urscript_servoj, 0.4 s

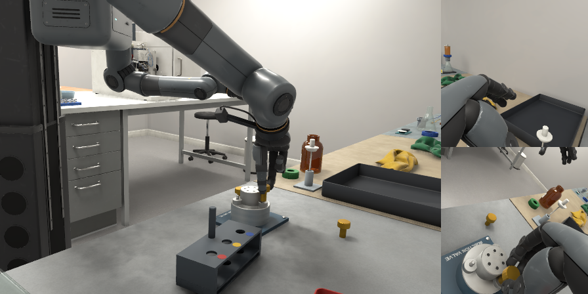R joints 34 74 -65 111 91 -34 -41, 468 -217 96, 0 -1 -100, 31 95 -1, 17, tips 17 30 123, 25 64 125, 6 63 124, -13 42 57. L joints -12 34 -24 117 -1 -21 75, 541 152 216, 43 -64 -64, -90 -29 -32, 96, tips 17 13 122, 29 -106 123, 6 -107 125, -18 -107 121. Torso joints 773. Base. Camera 341 -972 337, 4 98 -21, 100 -3 4
servoj([0.5915, 1.2878, -1.1359, 1.9416, 1.5935, -0.5914, -0.7139]) # right
rq_move(210) # right
set_thumb([0.017, 0.030, 0.123]) # right
set_index([0.025, 0.064, 0.125]) # right
set_middle([0.006, 0.063, 0.124]) # right
set_ring([-0.013, 0.042, 0.057]) # right
servoj([-0.2008, 0.5893, -0.4271, 2.0437, -0.0242, -0.3704, 1.3149]) # left
rq_move(0) # left
set_thumb([0.017, 0.013, 0.122]) # left
set_index([0.029, -0.106, 0.123]) # left
set_middle([0.006, -0.107, 0.125]) # left
set_ring([-0.018, -0.107, 0.121]) # left
set_torso([0.773])
set_base([0.000, 0.000, 0.0000])

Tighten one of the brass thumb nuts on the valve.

servoj([0.2075, 1.2142, -0.9054, 2.0646, 0.6631, -0.5674, 0.3543]) # right
rq_move(250) # right
set_thumb([0.019, 0.046, 0.118]) # right
set_index([0.024, 0.055, 0.122]) # right
set_middle([0.006, 0.057, 0.121]) # right
set_ring([-0.014, 0.043, 0.057]) # right
servoj([-0.2017, 0.5913, -0.4257, 2.0466, -0.0232, -0.3719, 1.3159]) # left
set_torso([0.772])
set_base([0.000, 0.000, 0.0002])
